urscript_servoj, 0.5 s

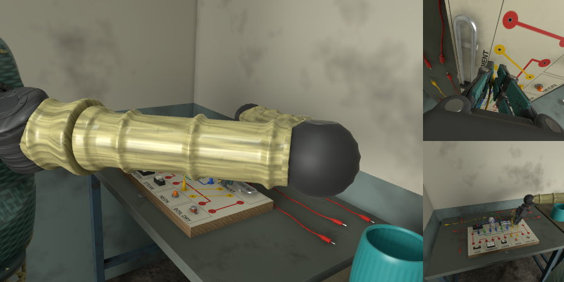R joints 122 82 50 121 -80 -59 -28, 610 -395 85, 20 36 -91, -88 48 0, 11. Torso joints 575. Base. Camera -364 -817 566, 85 42 -33, 46 -89 5
servoj([2.1231, 1.4398, 0.8786, 2.1102, -1.3893, -1.0334, -0.4897])
rq_move(231)
set_torso([0.575])
set_base([0.000, 0.000, 0.0000])

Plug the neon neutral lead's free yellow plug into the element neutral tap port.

servoj([2.1167, 1.4272, 0.8716, 2.1045, -1.3935, -1.0328, -0.4835])
rq_move(255)
set_base([0.000, 0.000, 0.0004])
